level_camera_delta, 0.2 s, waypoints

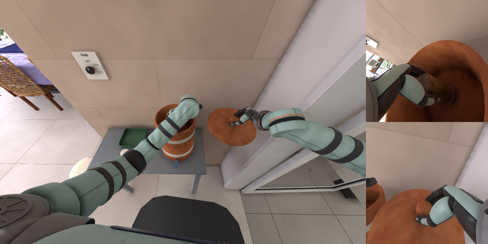R 213 386 343, -52 82 25, 43 0 90, 28, tips 13 18 105, 17 60 105, 3 57 105. L -42 492 424, 0 100 0, 75 0 -67, 42, tips 14 -12 105, 19 -67 106, 3 -66 105. Base. Head 7 47. Camera 758, 0 76 65, 100 1 0

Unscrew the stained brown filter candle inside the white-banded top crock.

R501497499500500500485t503522493i500486496m501491497 L500500499500499500487t499500500i500499500m499500500 B500500500
